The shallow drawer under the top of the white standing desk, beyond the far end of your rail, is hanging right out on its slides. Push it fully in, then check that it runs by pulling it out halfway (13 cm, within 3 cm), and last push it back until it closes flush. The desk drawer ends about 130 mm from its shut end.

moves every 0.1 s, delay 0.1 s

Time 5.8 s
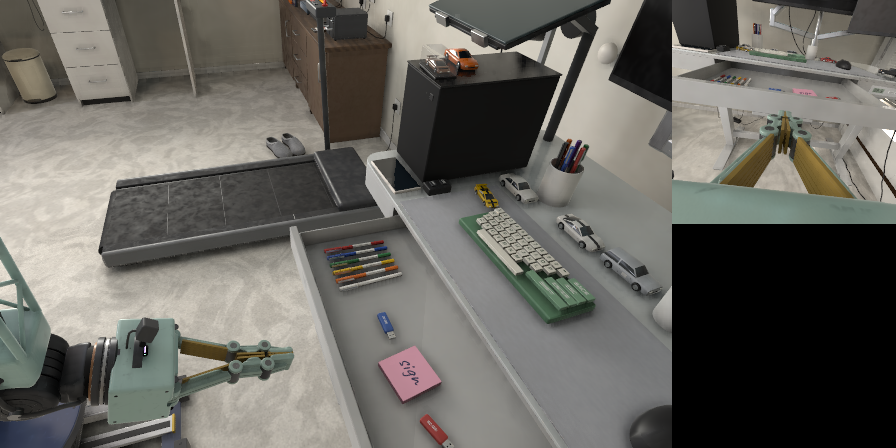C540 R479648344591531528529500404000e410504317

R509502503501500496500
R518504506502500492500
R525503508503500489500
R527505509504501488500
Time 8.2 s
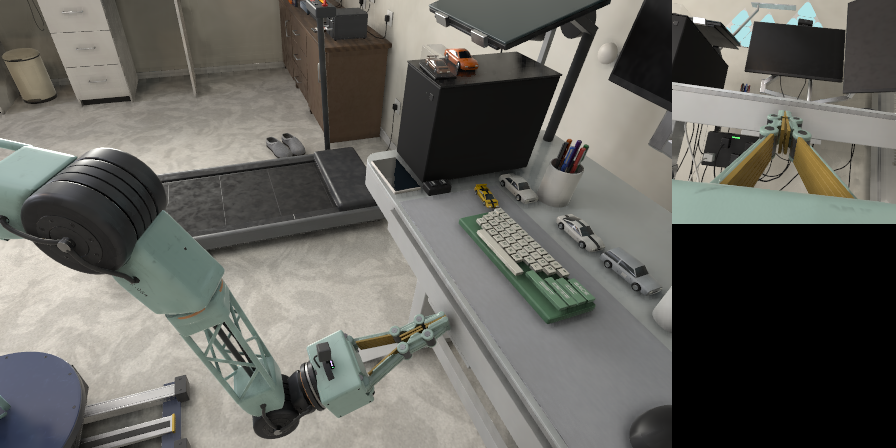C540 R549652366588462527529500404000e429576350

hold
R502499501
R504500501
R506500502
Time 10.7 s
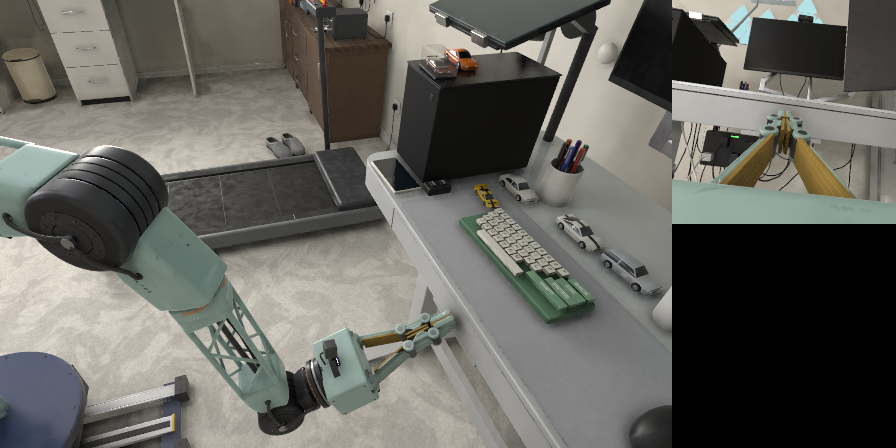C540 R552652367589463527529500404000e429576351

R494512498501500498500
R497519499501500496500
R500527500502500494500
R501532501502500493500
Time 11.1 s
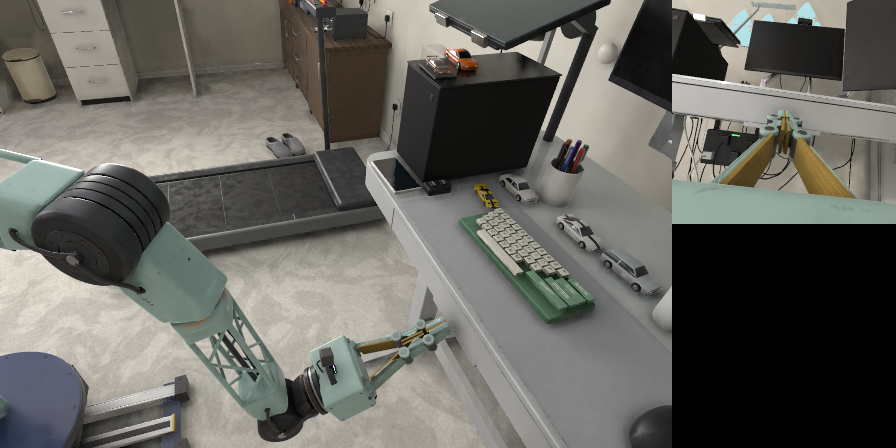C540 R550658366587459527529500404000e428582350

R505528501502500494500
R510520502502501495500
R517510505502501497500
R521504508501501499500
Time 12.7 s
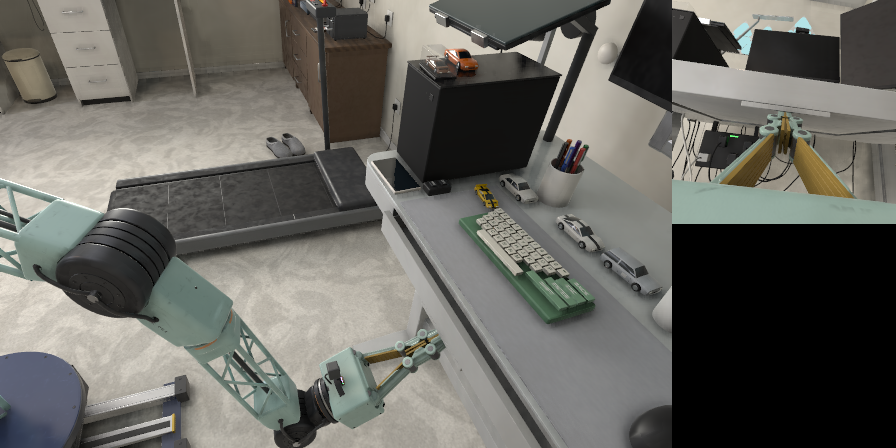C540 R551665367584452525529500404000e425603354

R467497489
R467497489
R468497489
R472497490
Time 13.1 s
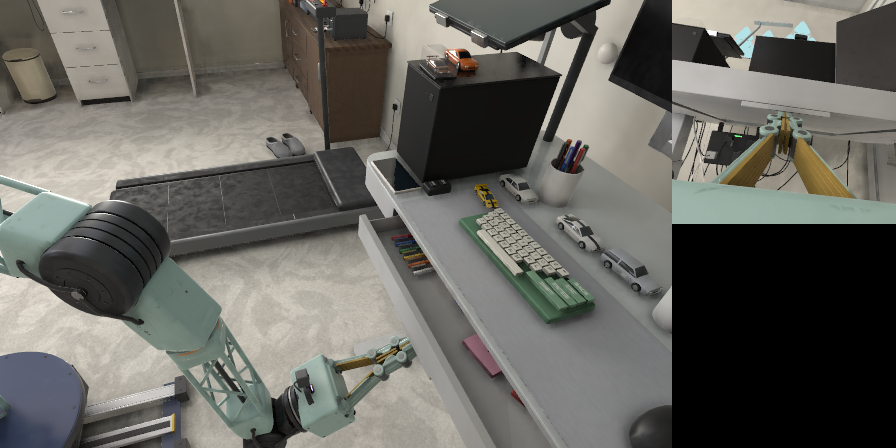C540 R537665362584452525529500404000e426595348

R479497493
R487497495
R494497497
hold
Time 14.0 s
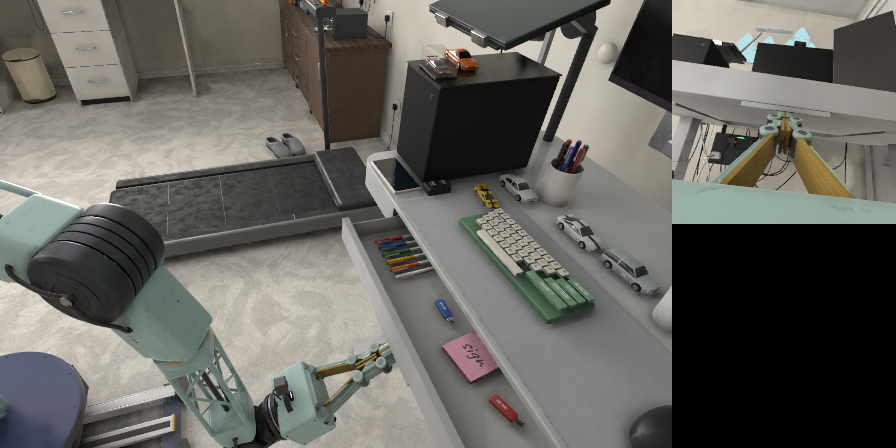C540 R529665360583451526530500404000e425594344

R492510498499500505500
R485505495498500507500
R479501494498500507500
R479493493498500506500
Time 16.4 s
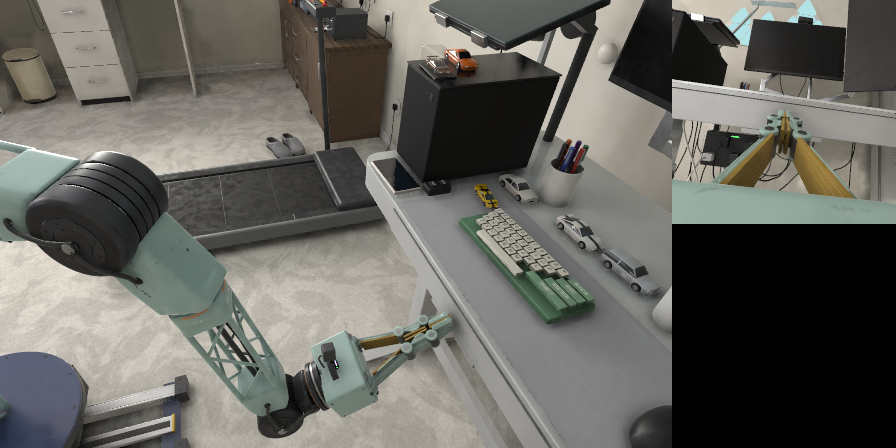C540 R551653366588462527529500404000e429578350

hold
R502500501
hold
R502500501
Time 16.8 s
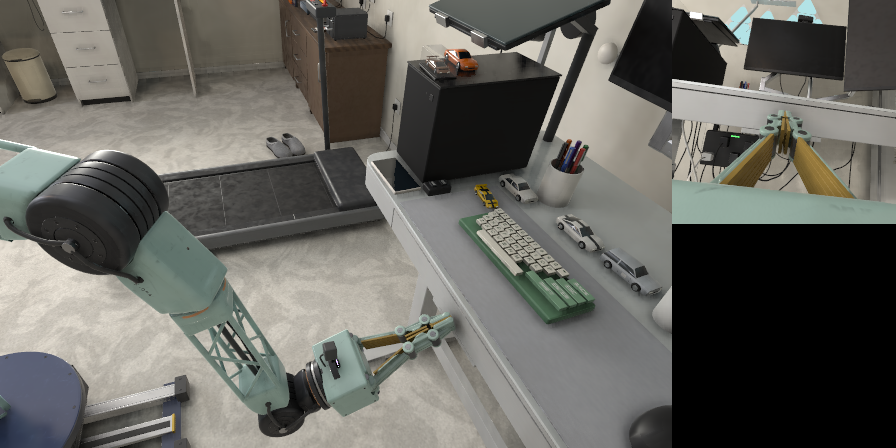C540 R552653366589462527529500404000e429578351

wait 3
R501500500
R499500500
hold
hold
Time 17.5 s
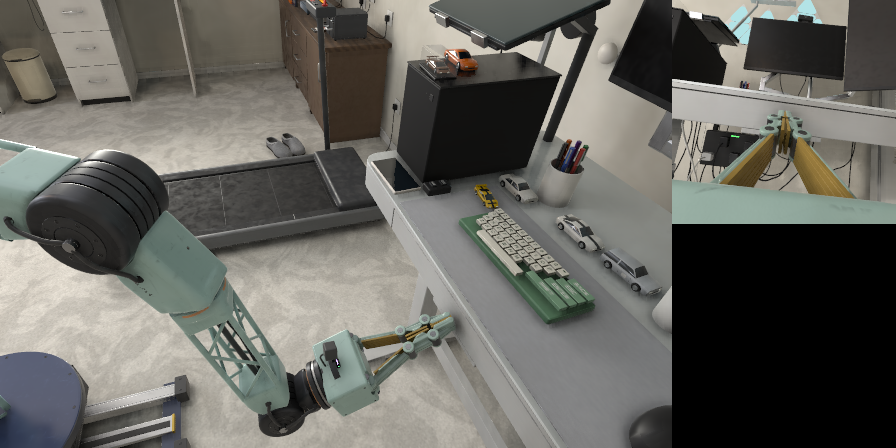C540 R552654366589463527529500404000e429577351

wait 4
R499500499
R498500499
hold
hold
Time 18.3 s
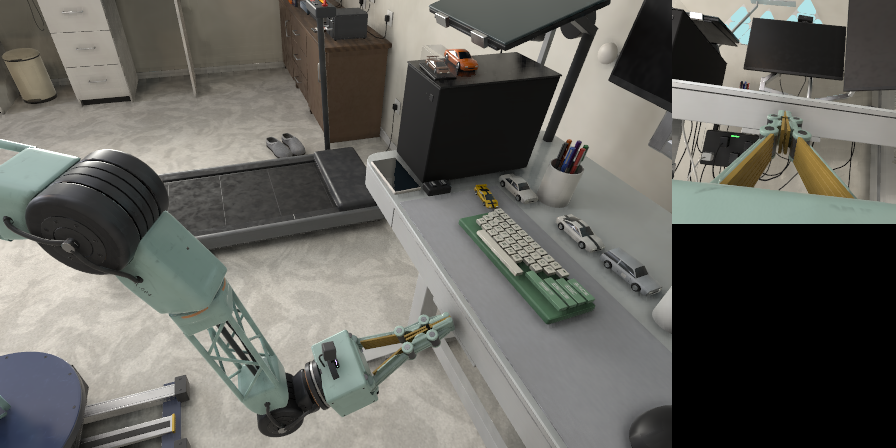C540 R551653366589462527529500404000e429577351

hold
R494499498500500501540
R486498496499500503540
R477496493498500505540
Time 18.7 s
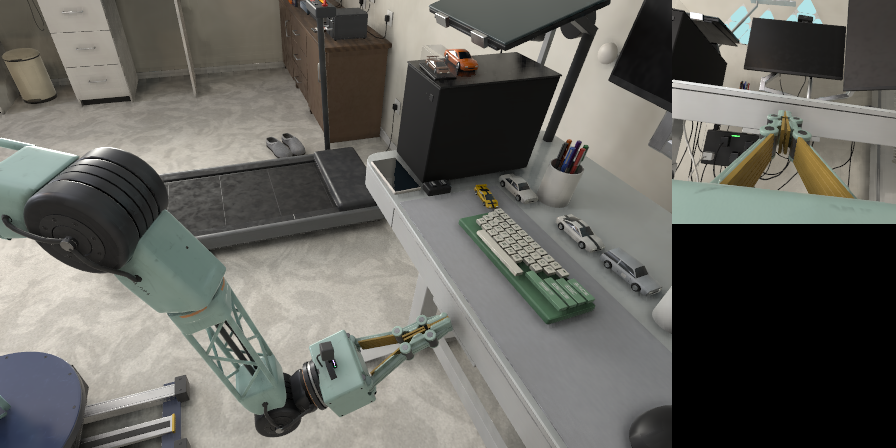C540 R549653366589463527529500404000e429576350

R471496491498499506540
R467495490498499506540
R467495489498499506540
R467495490498499506540
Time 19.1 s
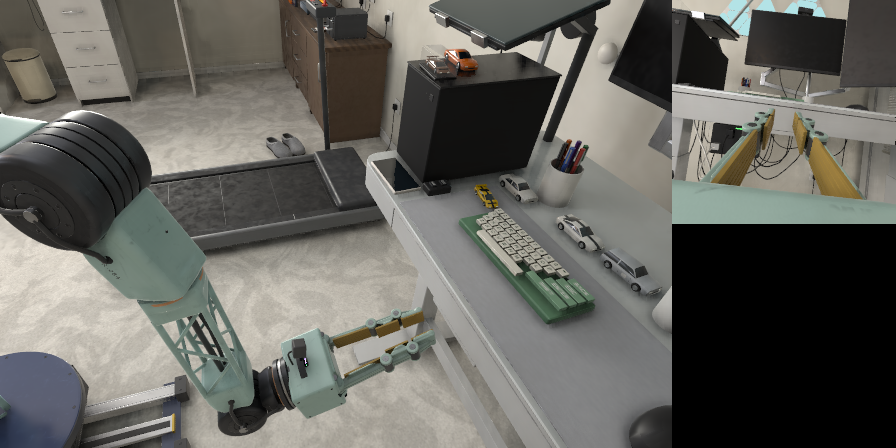C540 R537652362592473527528500404045e429562345

R467495490498498506540
R467495490498498506540
R467495490498498506540
R467495490498498506540
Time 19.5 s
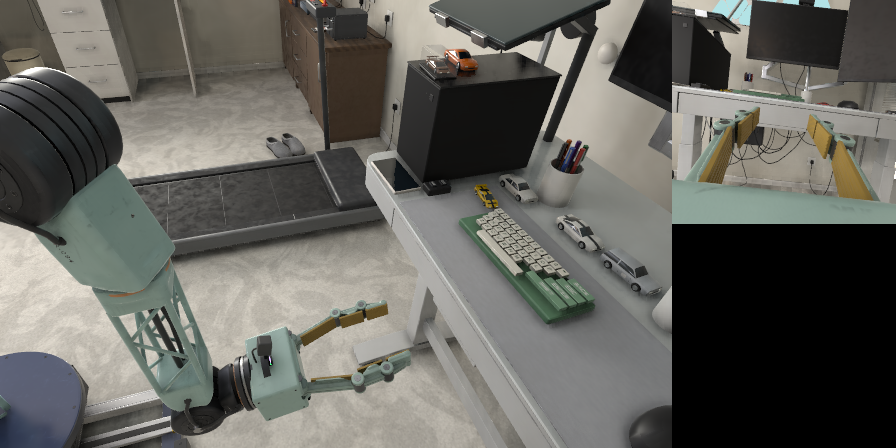C540 R523650358595483527528500404103e427548339

R468495490498498506540
R474497492498498505540
R482497494499499503537
R491499497
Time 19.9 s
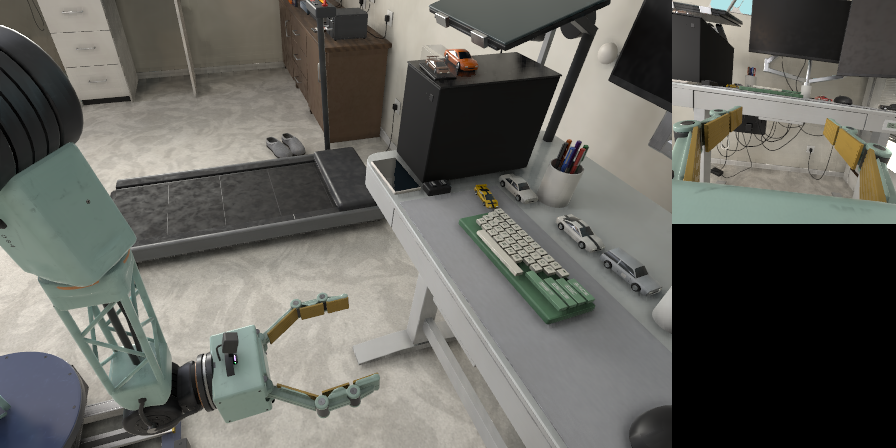C540 R511648354596492528528500404160e424537332

hold
hold
R500501500500499500500
hold
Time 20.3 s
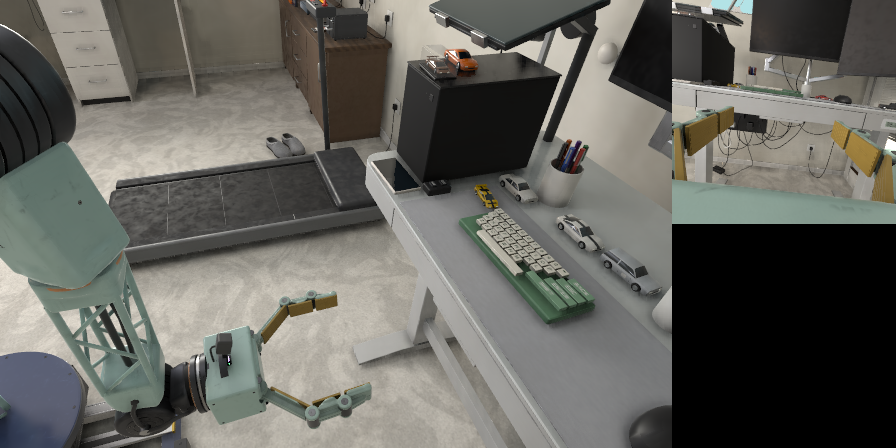C540 R509648354596493529529500404176e424536331

hold
hold
hold
hold
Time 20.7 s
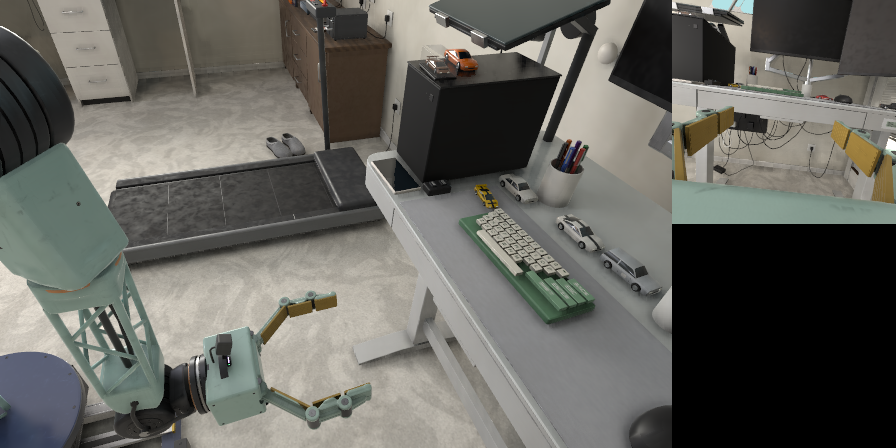C540 R509648354595493529529500404176e423536330

hold
hold
hold
hold
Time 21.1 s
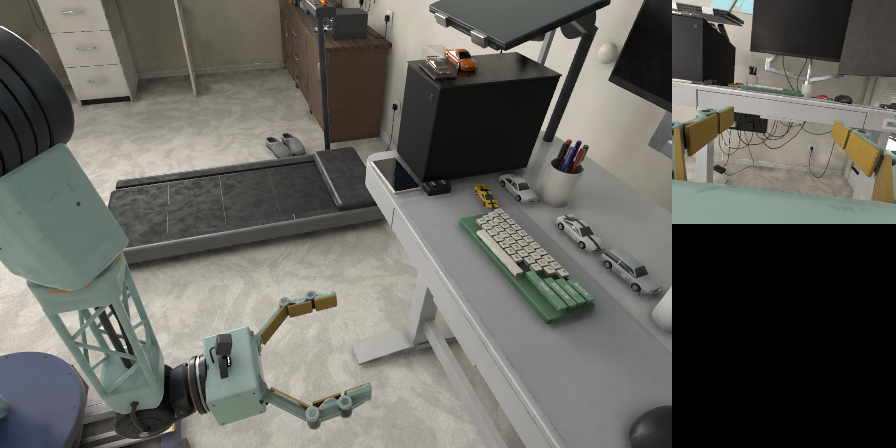C540 R509648354595493529529500404176e423536330

done
